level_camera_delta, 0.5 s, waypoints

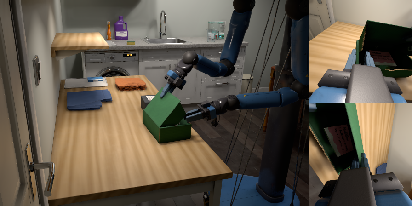R 52 457 1347, -56 80 -21, -75 -60 -28, 8. L 158 517 1222, -94 25 -25, -26 1 97, 28. Base. Camera 626, 0 34 94, 100 -1 0

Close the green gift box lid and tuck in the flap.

R507506502498500508492 L539475495502505477500 B500500500
